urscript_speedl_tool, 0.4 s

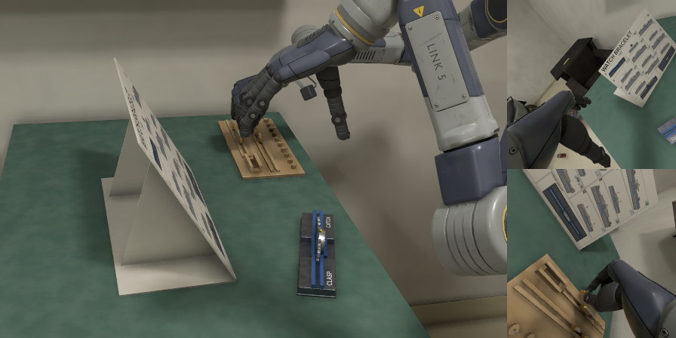R 4 596 1437, -11 93 36, -96 0 -29, 0, tips 15 39 125, 16 55 126, 7 44 67, -10 40 60, -21 40 55. L 65 334 811, 0 100 0, 99 0 -16, 96, tips 15 12 123, 21 -106 124, 4 -106 125, -13 -107 122, -28 -104 102. Base. Camera 676, 1 44 90, 100 -3 0

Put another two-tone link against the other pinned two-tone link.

speedl(in_tool([0.159, 0.009, -0.091, -0.40, 0.00, -0.97]), a=5) # right
rq_move(255) # right
set_thumb([0.000, 0.000, 0.000]) # right
set_index([0.000, 0.000, 0.000]) # right
set_middle([0.000, 0.000, 0.000]) # right
set_ring([0.000, 0.000, 0.000]) # right
set_little([0.000, 0.000, 0.000]) # right
speedl(in_tool([0.000, 0.000, 0.000, 0.00, 0.00, 0.00]), a=5) # left
rq_move(0) # left
set_thumb([0.000, 0.000, 0.000]) # left
set_index([0.000, 0.000, 0.000]) # left
set_middle([0.000, 0.000, 0.000]) # left
set_ring([0.000, 0.000, 0.000]) # left
set_little([0.000, 0.000, 0.000]) # left
set_base([0.000, 0.000, 0.000])
